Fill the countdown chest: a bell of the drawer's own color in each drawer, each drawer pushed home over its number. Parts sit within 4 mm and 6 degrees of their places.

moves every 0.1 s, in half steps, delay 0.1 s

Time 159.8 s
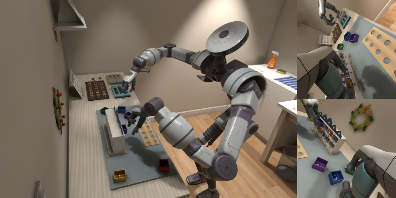C530 R469691595490599489434485426018t524532633i525585635m509555592e556641714 L484695492457589482540500408037t521481653i521403655m509446592e597694420

L509502478496488505500
L496502486
L482502490500496500500
L470502490
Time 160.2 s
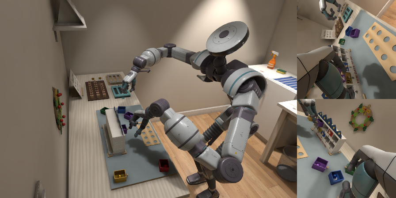C530 R469690595490599489434485426018t524532633i525585635m509555592e556641714 L486696487456586476547500412036t521481653i521403655m509446593e602695418

L464500488
L468500490
L477498493
L489500496
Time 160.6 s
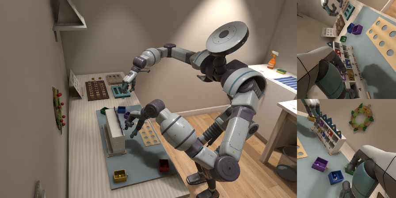C530 R469691595490599489434485426018t524532633i525585635m509555592e556641714 L480696485457587476548500412036t521481653i521403655m509446593e598694420

hold
hold
L509502492500502500500
L519504481501506498500
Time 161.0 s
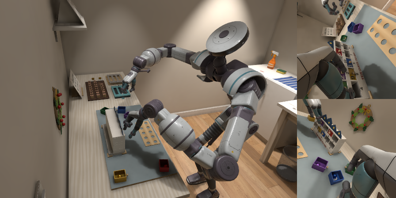C530 R469691595490599489434485426018t524532633i525585635m509555592e556641714 L479696485456587476548500412036t521481653i521403655m509446593e597694420

L531510455501512496500
L535516431504516495500
L535526404504520495500
L528530387502522492500
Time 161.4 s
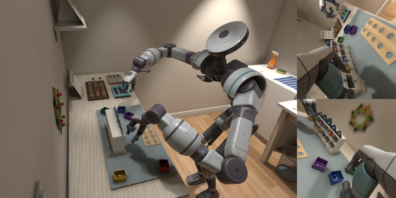C530 R469691595490599489434485426018t524532633i525585635m509555592e556641714 L485698475456588481540500408036t521481653i521403655m509446593e605693415

L514534378502520492500
L495532377502516494500
L478532378501512496500
L469528381
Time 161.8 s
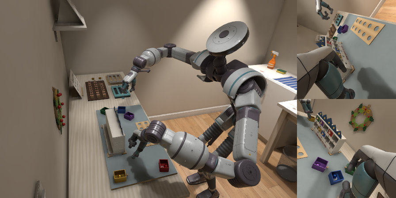C530 R469691595490599489434485426018t524532633i525585635m509555592e556641714 L487705451457590488528500404036t521481653i521403655m509446593e615689409

L465526392499504497500
L467524407499502497500
L477518436
L486514464498500499500
